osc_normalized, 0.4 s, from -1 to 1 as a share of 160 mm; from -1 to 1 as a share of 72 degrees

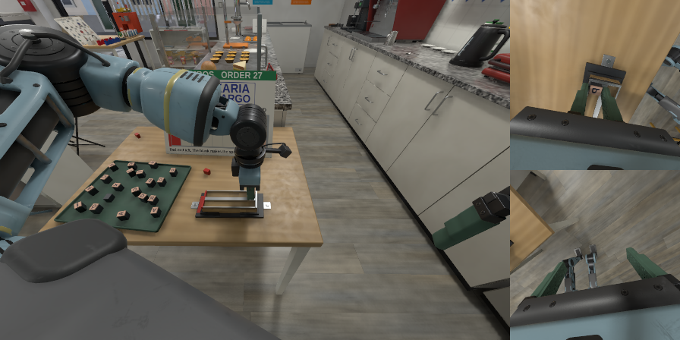R 400 -220 214, 0 0 -100, 0 -100 0, 110. L 480 165 52, 0 0 -100, -92 -40 -1, 25. Base. Camera 211 33 440, 64 29 -71, 41 -91 0

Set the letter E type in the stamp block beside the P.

[0.000, 0.000, 0.000, 0.000, 0.000, 0.000, -1.00, -0.001, 0.002, 0.104, 0.000, 0.000, 0.000, 0.54, 0.000, 0.000, 0.000]
